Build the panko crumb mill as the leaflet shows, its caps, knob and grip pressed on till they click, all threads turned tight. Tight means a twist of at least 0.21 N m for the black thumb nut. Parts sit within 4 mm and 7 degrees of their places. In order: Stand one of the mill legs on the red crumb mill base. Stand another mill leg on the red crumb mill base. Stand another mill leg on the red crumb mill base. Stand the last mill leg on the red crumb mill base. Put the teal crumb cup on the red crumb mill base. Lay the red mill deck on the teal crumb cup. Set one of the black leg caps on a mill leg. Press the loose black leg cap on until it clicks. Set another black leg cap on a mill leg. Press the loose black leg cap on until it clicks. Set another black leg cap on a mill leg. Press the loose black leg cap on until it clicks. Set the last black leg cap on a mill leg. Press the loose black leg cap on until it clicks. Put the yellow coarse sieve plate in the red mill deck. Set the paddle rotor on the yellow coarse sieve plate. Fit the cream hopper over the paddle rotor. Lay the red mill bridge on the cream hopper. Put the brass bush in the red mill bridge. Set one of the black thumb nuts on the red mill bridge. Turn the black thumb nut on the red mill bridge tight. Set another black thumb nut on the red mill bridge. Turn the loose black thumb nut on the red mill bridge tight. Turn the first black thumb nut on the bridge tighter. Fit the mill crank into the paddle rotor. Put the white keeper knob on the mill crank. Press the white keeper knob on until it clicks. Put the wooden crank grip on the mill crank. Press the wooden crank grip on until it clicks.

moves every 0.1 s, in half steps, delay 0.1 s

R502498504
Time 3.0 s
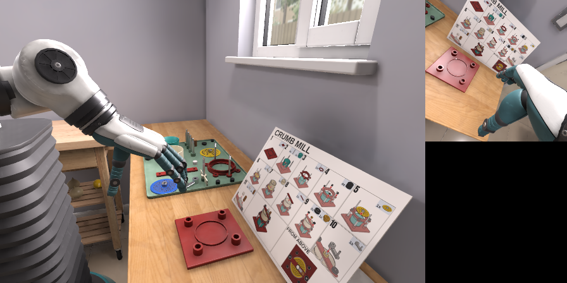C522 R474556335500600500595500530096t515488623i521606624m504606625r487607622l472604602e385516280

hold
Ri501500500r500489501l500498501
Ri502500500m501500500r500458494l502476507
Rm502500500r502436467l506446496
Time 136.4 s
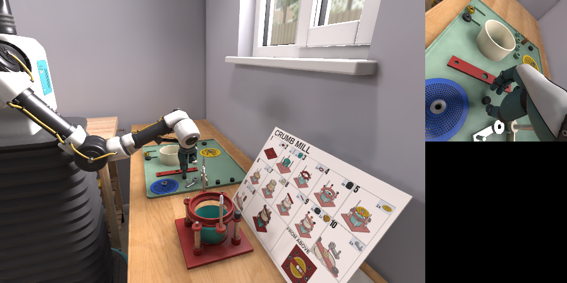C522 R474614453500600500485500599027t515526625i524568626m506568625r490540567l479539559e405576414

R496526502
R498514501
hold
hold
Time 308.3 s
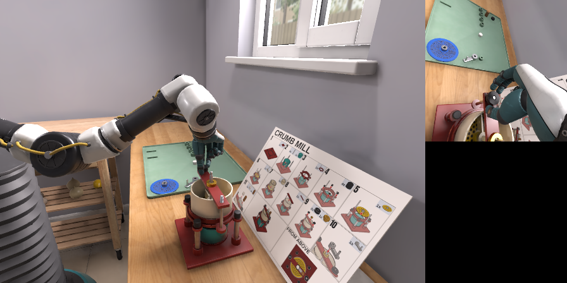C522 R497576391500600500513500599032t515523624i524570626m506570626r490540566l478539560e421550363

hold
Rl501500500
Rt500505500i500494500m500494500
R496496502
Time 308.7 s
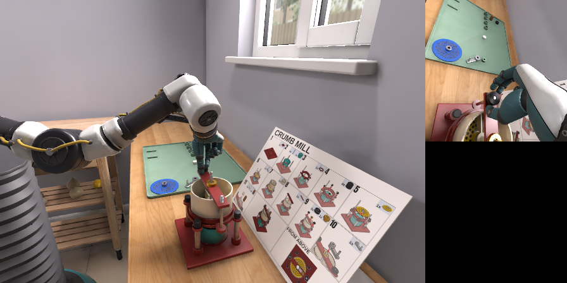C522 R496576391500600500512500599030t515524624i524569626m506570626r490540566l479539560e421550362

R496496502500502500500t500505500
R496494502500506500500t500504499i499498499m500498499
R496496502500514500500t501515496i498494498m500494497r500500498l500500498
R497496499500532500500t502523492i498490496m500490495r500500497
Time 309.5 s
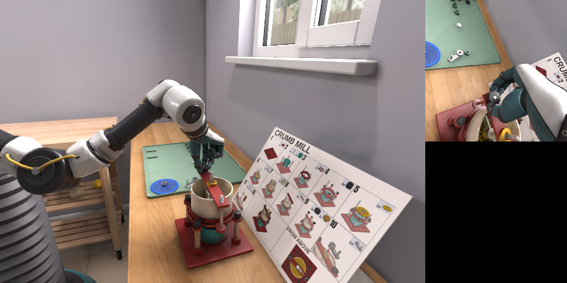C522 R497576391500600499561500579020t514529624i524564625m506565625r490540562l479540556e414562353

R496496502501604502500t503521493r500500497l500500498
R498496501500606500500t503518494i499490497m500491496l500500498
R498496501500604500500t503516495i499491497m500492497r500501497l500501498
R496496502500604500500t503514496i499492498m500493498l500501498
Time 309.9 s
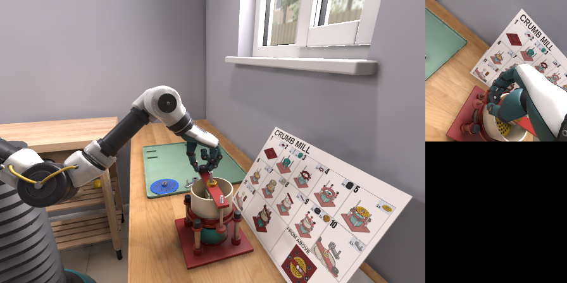C522 R497576391500600500598500518020t514529624i524564625m506565625r490540559l479540553e410571362

R496496500498606501500i499493498m500494498r500501498l500501498
R496496500498604501500t502513496
R496496502498604501500r499501499l500501499
R498496501499604503500t502512497i499493498
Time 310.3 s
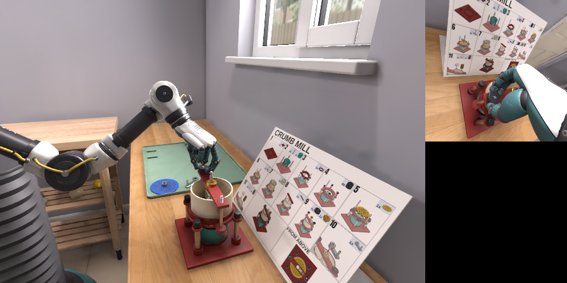C522 R497576391500600501585500447021t515529624i524564625m506565625r490541557l478541552e410569382

R496496502499604503500t502514496r499501499
R496494500498590501500t502516495i499492497m500493497r500502499
R496494500497574499500t502517495
R496494500498542501500t502519494i498490497m500491496
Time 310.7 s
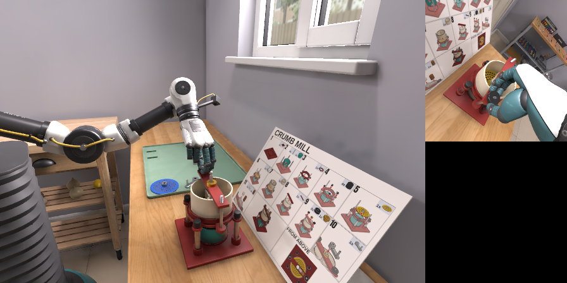C522 R497576391500600500536500407021t515528624i524564625m506565625r490543556l478542551e414555395

R495494498500516500500t503521493i498489497m499490496
Rt503523493i498488497m499489496
hold
Rt503522493i498489497
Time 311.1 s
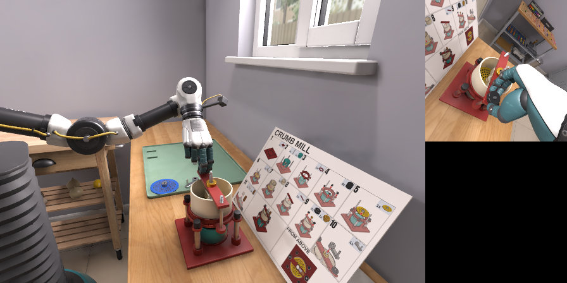C522 R496576391500600500529500404020t514529624i524564625m506564625r490543556l478542551e415553396

Rt503519494i498491497m500492497
Rt502513496i499494498m500495498
R496494502500494500500t501504499i500498499m500498499
R496494502500484500500t500499500i500501500m500501500
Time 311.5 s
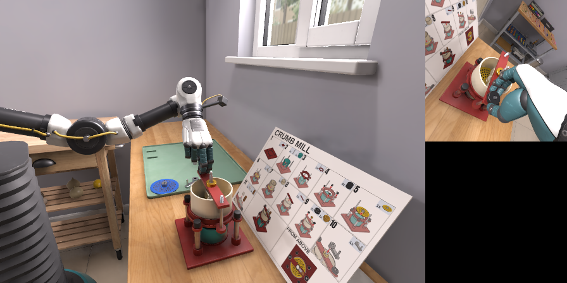C522 R496576391500600500531500405021t515528624i524564625m506565625r490543556l478542551e415554396

R497496499500456500500t500497500i500503500m500503500
R497496499500428500500t499495500i500505500m500505500
R496496500500408500500
R496496500500396500500r500499502l500499501
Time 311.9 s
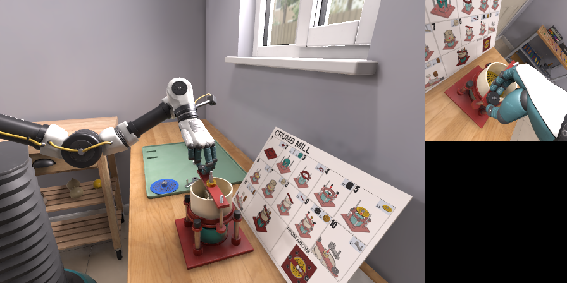C522 R496576391499600500569500428030t515524624i524569625m506569625r490543556l478542551e411565388

R497496499500390500500t500499500r500498503
R498496501502388499500r500498507l501498505
R496496502502388499500r500499504l501499504
R496496502500386500500
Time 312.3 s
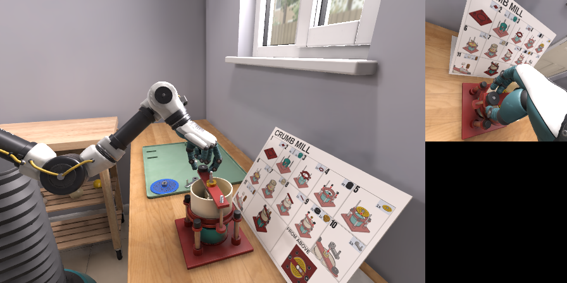C522 R497576391500600499600500499032t515523624i524570625m506570625r490541561l479540555e410572368

R496496502500386500500r500500502l501499503
R496496502503388501500
R497496499503392501500r500500502
R499494498503396501500r500500502l500500502
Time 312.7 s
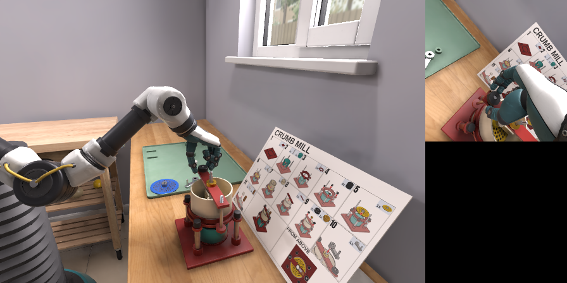C522 R496576391500600498571501571032t515523624i524570625m506570625r490541563l479538558e413564354

R498494501503404501500
R498494501503416501500
R496496502502432499500r500499501
R494496500500462500500
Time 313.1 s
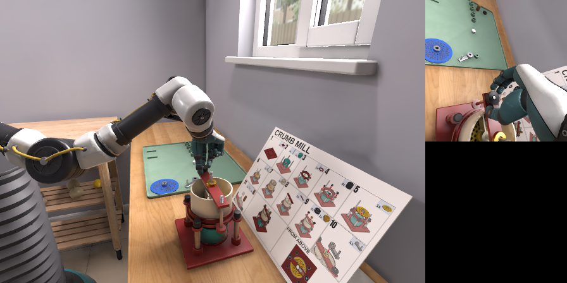C522 R497576391500600500518500598032t515523624i524570625m506570625r490541565l479539559e420551362

R494496500r500499501
hold
hold
Rt500502500i500498500m500498500
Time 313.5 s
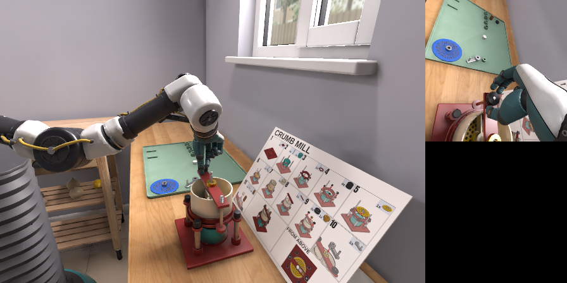C522 R497576391500600500513501599032t515523624i524570625m506570625r490540566l479539559e421550363

R496496500501502497500t500505500i500495500m500495500
R496496500501506497500
R496496500500512500500t500504500i500496500m500496500
R497496499500530500500t501507499i499496499m500497499
R497496499500550500500t503525492i498488496m500488495r500501498l500501498
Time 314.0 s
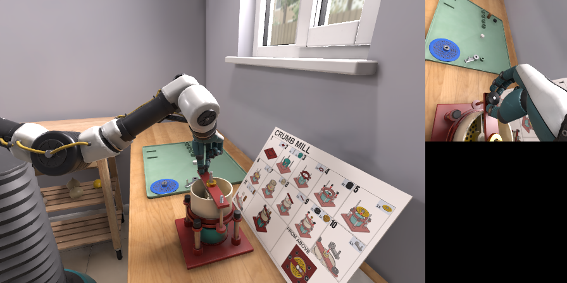C522 R497576391500600500519500598024t514526624i524565625m506565625r490540566l479539559e419553360

R496496500500572500500t505539482i497481493m499482491r500500497l501500497
R496496502500586500500t505534485i497482494m499485493
R494496502500596500500t505529488i497483494m500486494r500500497l501501497
R494496502500600500500t505523492i498486496m501488496r500500497l501500497
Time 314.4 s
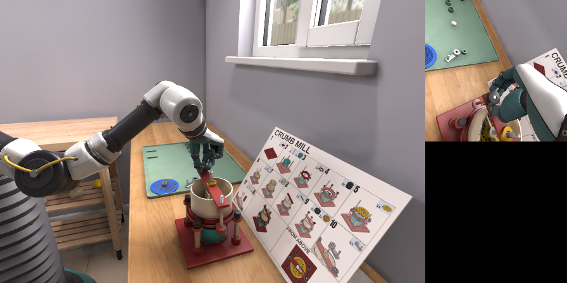C522 R497576391500600499566501575018t513531623i524565625m505563624r490540563l479539557e413564353

R496496502500602500500t505520493i498488496m501490496
R499496503500604500500t505515495i498491497m500492497r500500497l500500498
R496496502500604500500t504510497i498493498m499494498l500500498
R496496502498602501500t503508498i499495499m499496499r500501497
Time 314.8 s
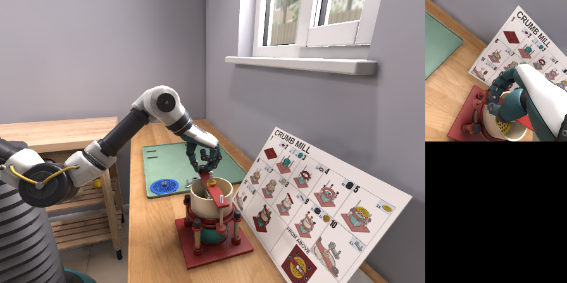C522 R497576391500600500599500512020t514529624i524565625m507564625r490540560l479539554e410572366

R496496502498602501500t503507499m500497499l500501498
R496496502498602501500t502509498i499494499
R496496502498602501500t503511497i499493498m500496498r499501498
R496496502499600503500l500501499
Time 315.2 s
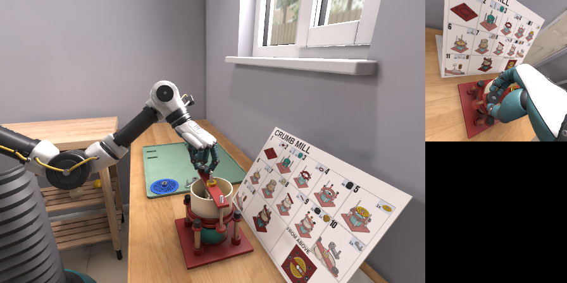C522 R497576391500600501583500444021t514528624i524565625m506563625r491541557l479540552e411568385

R496496502499590503500t503510498m500496499r499501499
R496496502498576501500t503512497m500496499r500502499l500501500
R496496502498546501500l500501500
Rt503510498i499495499m500497499
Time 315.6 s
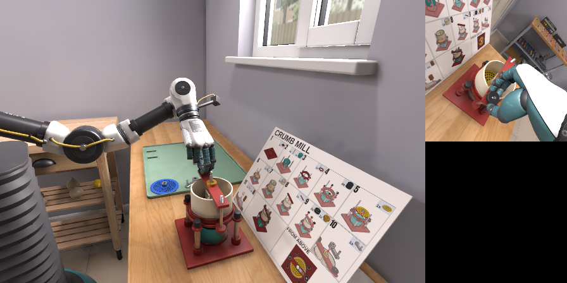C522 R497576391500600500537500407020t514528624i524564625m506563625r490542556l478541551e414555395

R496496500t503509498
R496496500500500500500
Rt503508498
Rm500498499
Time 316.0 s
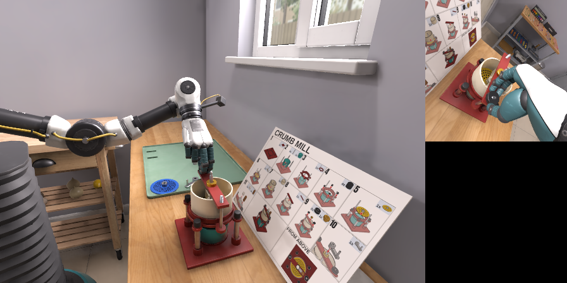C522 R496576391499600500534500406021t515528624i524565625m506563625r490543556l478542551e414554395

R496496502500498500500t501504499i499497499m500499499
R496496502500492500500t500501500i500499500m500499500
R496496502500472500500t500498500i500502500m500502500
R497496499502440499500t500496500i500504500m500504500
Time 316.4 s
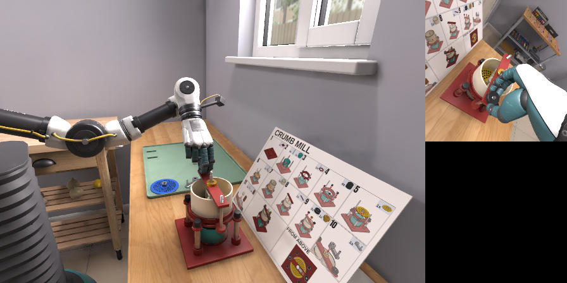C522 R496576391499600500542500409023t515527624i524566626m506564625r490543556l478542551e414557394

R497496499502416499500t500495500i500504500m500505500
R497496499500400500500
R496496500500394500500t500499500i500502500m500503500r500499502l500499501
R496496500500390500500r500497503l501497503
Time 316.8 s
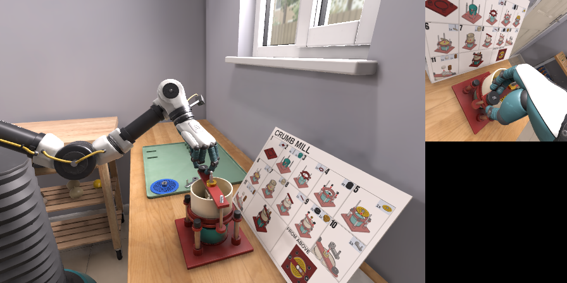C522 R496576391499600500589501454032t515523624i524570626m506569625r490543556l478542551e410570381

R496496500500394500500r500499505l500499504
R498494501502408499500r500499503l500499503
R498494501502428499500i499500500r500501505l500499506
R496496502502460499500r500499505
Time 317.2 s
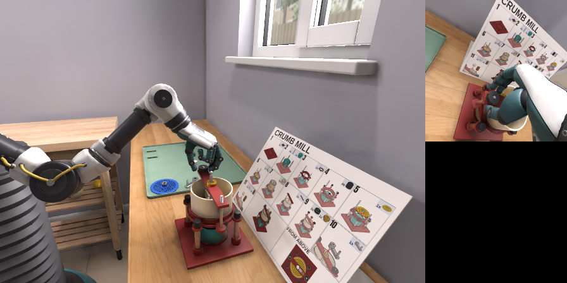C522 R496576391500600499598500518032t515523624i524570626m506570625r490541561l478540555e410571363

Rr500499505
hold
hold
hold
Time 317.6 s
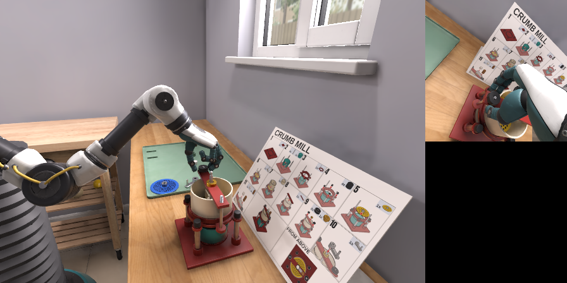C522 R496576392500600500597500524032t515523624i523571626m506570625r490540566l478539559e410571361

hold
R497496499t500505500i500494500m500496500
R497496499500502500500
R497496499500506500500m500496500
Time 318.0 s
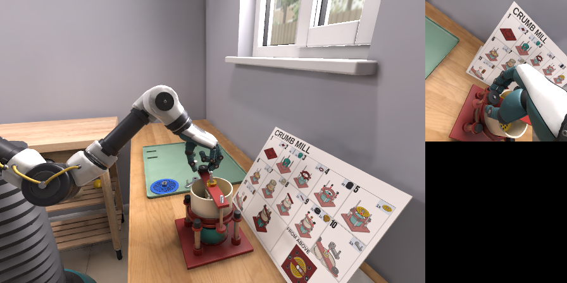C522 R496576391500600500597500524025t515527624i523567626m506567625r490540566l478539559e410571361

R497496499500512500500t500503499i500497499l501500500
R498496501500528500500t502518495i499490497m500493497r500500498l501501499
R498496501500548500500t504531488i498484494m499486494r500500497l501501497
R496496502500570500500t505534485i497482493m499485493
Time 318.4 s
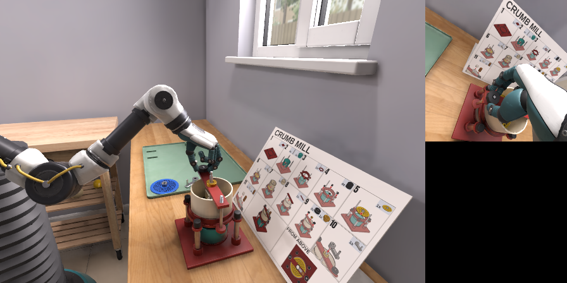C522 R497576391500600500600500504020t514530624i524565625m506564624r490540564l479539558e410572366

R496496502500584500500t505532486i497481493m499485494r500500497
R496494502499590498500t505529488i497482494m500487495r500500497l500500498
R498494501497592499500t504526490i498483495m500489496l500500498
R497496499498592501500t504522492i498486496m500491496r500500497l500501498
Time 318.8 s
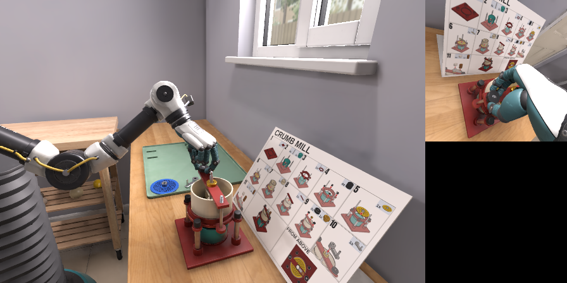C522 R497576391500600500584500446019t514530624i524565625m506564624r490540561l479540555e410569383

R497496499498590501500t503517495i498489497m500493498l500501498
R496496500498584501500t503511497i498492498m500496499r500501497l500501498
R496496502500570500500t502505499i499495499m500499500l500501498
R496496500500542500500t502504499i500496499m501500500l500501498
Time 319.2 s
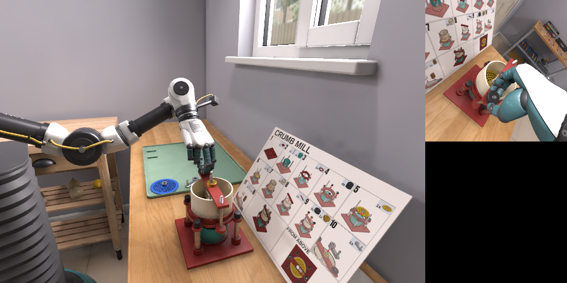C522 R496576391500600500540500408021t515529624i524565626m506564625r490541558l478541553e414557394

Rt502504499r499501500l500500499
Ri499496499l500499501
R497496499499500498500t502507499i499495499
Rt502510498m499498499r500501500l501500500
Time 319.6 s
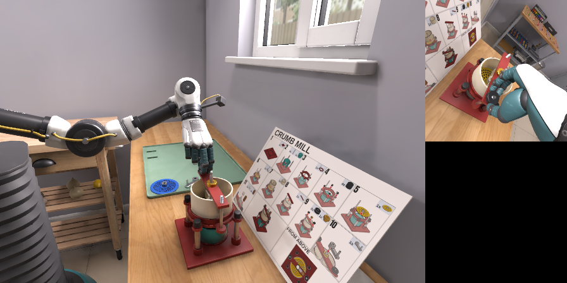C522 R496576391500600500534500406022t515528624i524565626m507565625r490542558l478541553e414555395

Rt502511497i499494498m499497498r500501499
Rm499497499r500501498l500501499
Rt502509498m500498499l500501499
R496496500500498500500t501504499i499497499m500499500r500500499
R496496500500492500500t500500501i500500501m501500500r500500501l500499501
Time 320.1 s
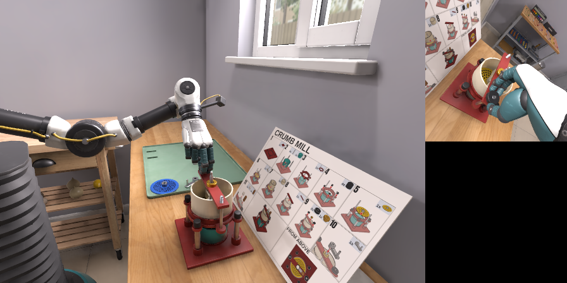C522 R497576391500600500534500406021t515529624i524565625m506564625r490543557l478542551e414555395

R497496499500470500500t500498500i500502500m500502500l500499501
R498496501500438500500t500496500i500504500m500505500
R497496499500414500500i500504500
R496496500500400500500t500497500m500503500
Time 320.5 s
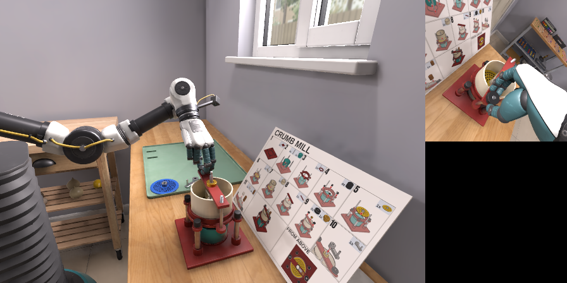C522 R497576391500600500560500420027t515525624i524568626m506567625r490542558l478541552e411565389

R496496500500394500500i500503500r500498503l501499502
R496496502500388500500i500501499m500501500r500498504l501499504
R496494502500392500500r500499502l501499503
R496494502502406499500m500501501r500500502
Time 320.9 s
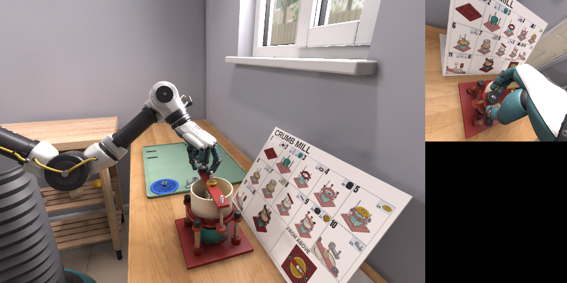C522 R496576391500600499599500483032t515523624i524570625m506570625r490541561l478540555e410572370

R496494502502428499500r500500502l500500502
R498496501503460501500
Rr500500502
R498496501500498500500r500500502l500500502
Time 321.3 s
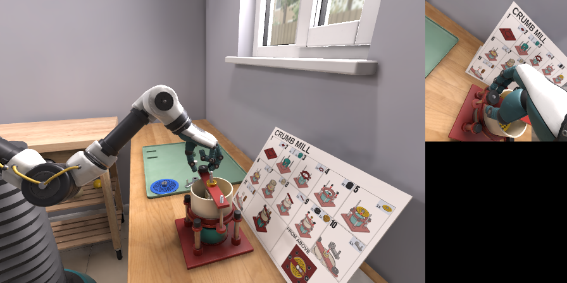C522 R496576391500600500597500526032t514523624i524570625m506570626r490541563l478540557e410570360

Rr500500502
Rr500500502
Rt501501500m500498500l501499501
Rt501505500i500496501m500494500
R496498500502502499500
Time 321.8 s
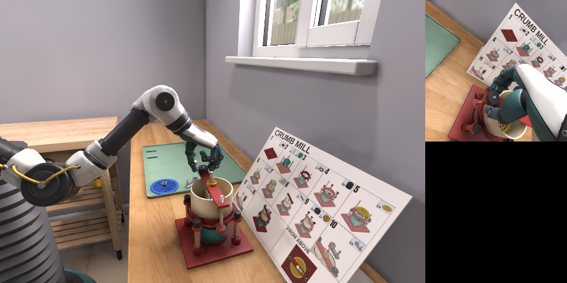C522 R496576391500600499596500526031t515523624i524570625m506569626r490541565l478539559e410570360

R496498502502504499500t500505500i500496500
R496496502500508500500t500504499i499498499m500497499
R496496502500522500500t501514496i499494498m500493497r500500498l500501498
R498496501500540500500t502521493i498491497m500489495r500500497l501500497
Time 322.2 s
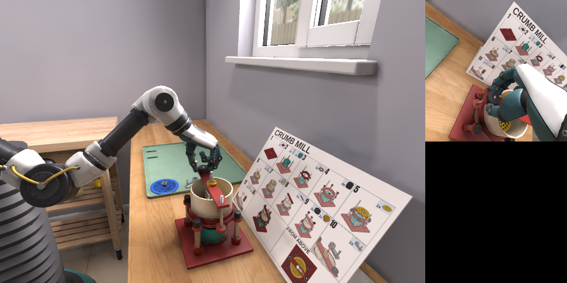C522 R496576391500600500598500522023t515528624i524566625m506566626r490541566l479539559e410571362

R498496501500552500500t502519494
R496494502500556500500t502519494i499491498m499488496r500500497l501501497
R496494500500544500500r500500497l501500497
Rt503522492i499490497m499487495
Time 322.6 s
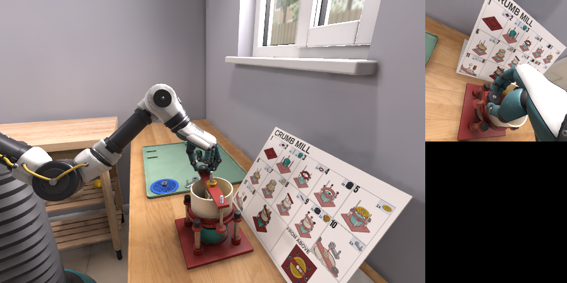C522 R496576391500600501599500487020t515529624i524565625m506565625r490540562l479539556e409572372

Rt502519494i499492498m500489496r500500497l500500498
Rt502516495i499494498m500491496l500500498
Rt502514496i499495499r500501497
R498496501500504500500t501511497i499496499m499493497l500501498
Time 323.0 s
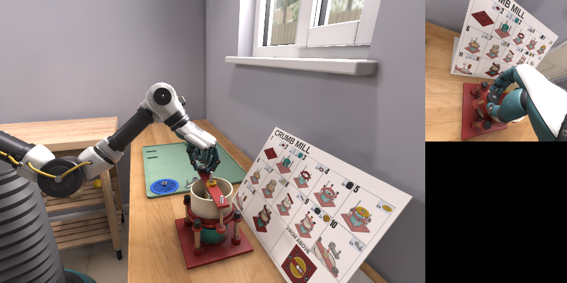C522 R496576391500600500598500482020t515529624i524564625m507565625r490540559l479539553e409572372

R498496501500518500500t501510497i499497499
R496496502500534500500m499494498r500501499
R496496502500558500500t501510498m500494498l500501499
R496494502498570501500t501511497i499496499r499501499
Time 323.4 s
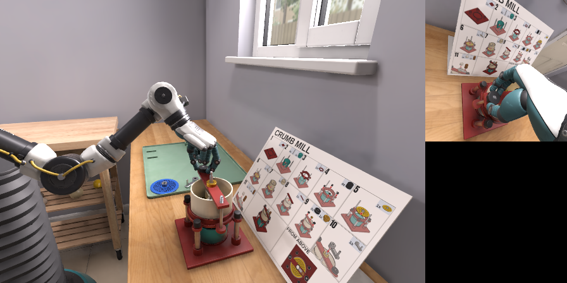C522 R496576391500600501594500466021t515529624i524565625m506565625r490541557l479540551e410571379

R496494502498550501500t501514496i499495499m500492497r499501499
Rl500501500
Rt502514496r500501499
R497494497499500498500
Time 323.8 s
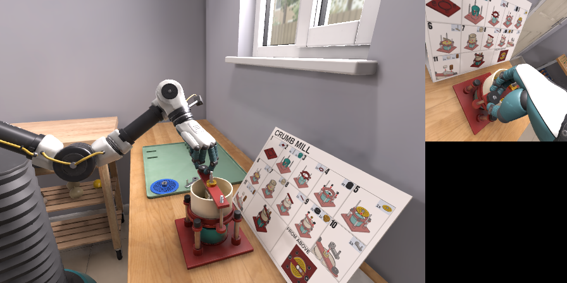C522 R496576391500600500580500440021t515529624i523565625m506565625r490542556l478542551e410568384

Rt502513497
Rt502512497i500496499
R496496502
R496496502500510500500t502511497m500493497
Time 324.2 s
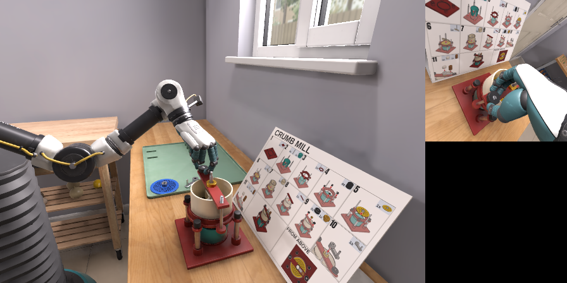C522 R496576391500600500580500440021t515529624i524565625m506565625r490543556l478542551e410569384

R496496500500524500500t501511497i499497499
R497496499500546500500t501510497
R497496499500570500500
R496494502500562500500m499494498
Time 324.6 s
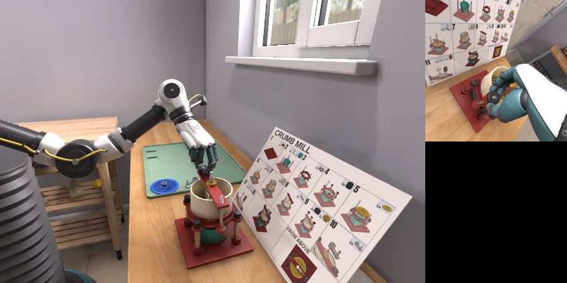C522 R496576391500600500564500423021t515528624i524565625m506565625r490543556l478542551e412563391

R496494502500532500500t502513496i500496499m499493497
Rt502515496i499495499m499492497
Rt502516496m500491497
Ri499494499
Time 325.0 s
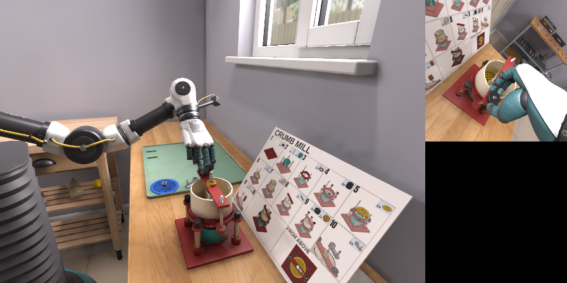C522 R496576391500600500546500411021t515529624i524565625m506565625r490543556l478542551e413559393

hold
Rt501514497i499495499
Rt501507498i500498499m500496498
Rt500500499i500501500m500501500
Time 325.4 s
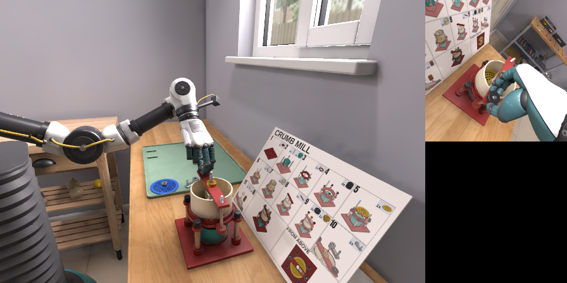C522 R496576391500600500546500411021t515529624i524564625m506565626r490543556l478542551e413559393

Rt500498500i500503500m500503500
Rt500496500i500505500m500504500
Rt500494500i500507500m500507500r500498502l500499502
Rt500494500i500505500r500499504l500499503
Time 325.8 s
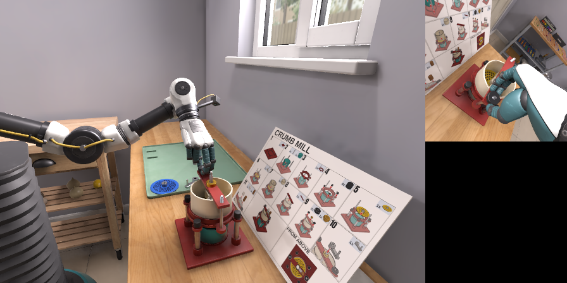C522 R496576391500600500546500411028t515525624i524568625m506568626r490543556l478542551e413559393

Rt500497500m500503500r500497505l501498506
Rr500499506l500499504
R496482500r500500504
R496460500r500500504l500500502
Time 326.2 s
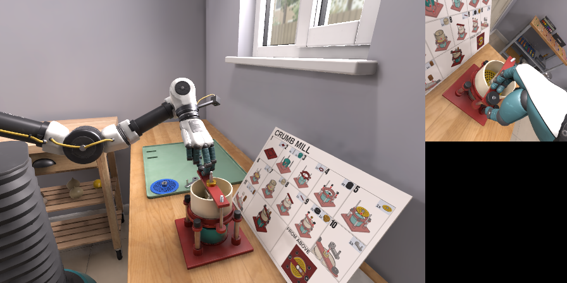C522 R496576391500600500546500411036t515521624i524572625m506572626r490540562l478540556e413559393

R497444503500496500500r500500502
R499442509500486500500r500500502
R501460517500476500500r500500502l501500501
R503486523500468500500
